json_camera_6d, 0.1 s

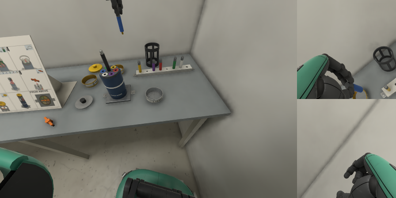R 159 -397 -80, 17 6 98, 16 -99 4, 17, tips 15 24 124, 15 70 126, 6 43 74, -10 40 66, -22 39 60. L -114 -324 369, 6 62 78, 0 79 -62, 6, tips 16 -35 124, 24 -54 125, 6 -58 125, -10 -42 56, -22 -41 51. Base. Head 13 38. Camera 386, -5 -62 -78
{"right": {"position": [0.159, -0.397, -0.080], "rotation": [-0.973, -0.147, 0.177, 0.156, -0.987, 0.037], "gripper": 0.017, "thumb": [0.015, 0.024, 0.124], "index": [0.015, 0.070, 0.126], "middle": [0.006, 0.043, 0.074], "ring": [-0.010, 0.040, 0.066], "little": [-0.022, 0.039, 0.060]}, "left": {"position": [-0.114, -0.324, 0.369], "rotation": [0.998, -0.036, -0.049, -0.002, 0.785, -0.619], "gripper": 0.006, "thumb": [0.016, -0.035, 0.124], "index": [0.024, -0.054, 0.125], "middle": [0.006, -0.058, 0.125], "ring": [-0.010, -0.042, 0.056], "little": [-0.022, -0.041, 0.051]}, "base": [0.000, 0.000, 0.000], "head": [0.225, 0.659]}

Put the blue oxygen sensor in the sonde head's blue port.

{"right": {"position": [0.158, -0.397, -0.080], "rotation": [-0.973, -0.147, 0.177, 0.155, -0.987, 0.036], "gripper": 0.018, "thumb": [0.015, 0.024, 0.124], "index": [0.015, 0.070, 0.125], "middle": [0.006, 0.043, 0.074], "ring": [-0.010, 0.040, 0.066], "little": [-0.021, 0.039, 0.060]}, "left": {"position": [-0.157, -0.305, 0.343], "rotation": [0.993, -0.118, 0.017, 0.102, 0.772, -0.627], "gripper": 0.000, "thumb": [0.017, -0.047, 0.120], "index": [0.022, -0.050, 0.124], "middle": [0.005, -0.051, 0.122], "ring": [-0.011, -0.042, 0.056], "little": [-0.022, -0.042, 0.051]}, "base": [0.000, 0.000, 0.000], "head": [0.225, 0.659]}
